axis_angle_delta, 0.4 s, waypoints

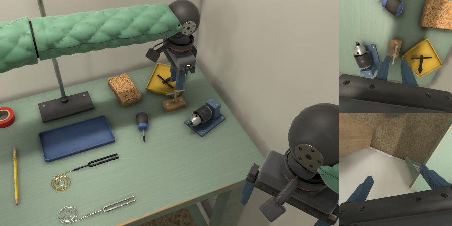R 628 -133 242, 0 0 -100, 0 100 0, 110. L 947 243 103, 1 0 -100, 60 80 1, 26. Camera 281 -93 798, 59 31 -74, 51 -86 5

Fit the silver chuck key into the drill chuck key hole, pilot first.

right position: 0.0 0.0 0.0; rotation: -0.33 -0.87 -0.37 0.1
left position: -0.2 -0.1 -5.7; rotation: -0.15 0.39 0.91 1.5
